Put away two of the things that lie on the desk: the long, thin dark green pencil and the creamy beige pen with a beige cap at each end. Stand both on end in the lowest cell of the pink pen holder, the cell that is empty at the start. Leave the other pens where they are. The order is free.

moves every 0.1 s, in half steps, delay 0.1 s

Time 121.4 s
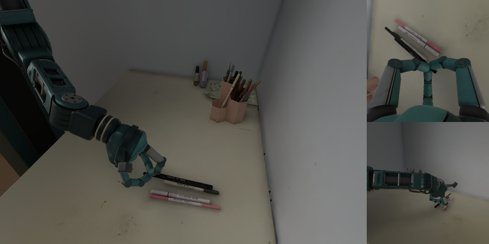C540 R483607324548587489415549518002t500495634i510506637m490506637e399548382

R503490505490490502500
R505480511477478506500
R508470519465466510500
R512464524460458512500
R513460530454452513500
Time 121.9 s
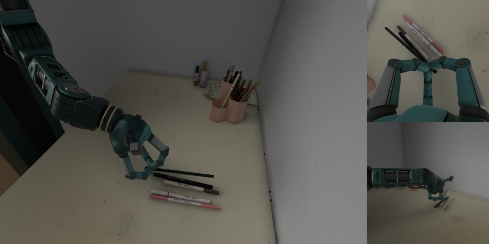C540 R485601328546587480411544487002t500495634i510506637m490506637e398548384

R517458537449448512500
R520456542447446510500
R522458548447444510500
R525458554447444509500
R527458555448444508500
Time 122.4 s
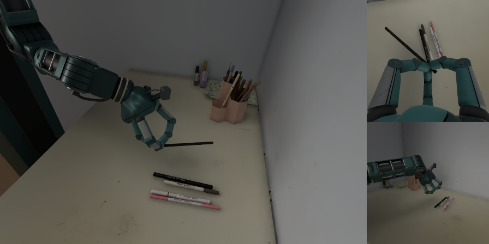C540 R490591338550579464426518435002t500495634i510506637m490506637e397549388

R528460559448444506500
R531460561450442506500
R534460564449442504500
R536460564449442504500
R535464568451440503500
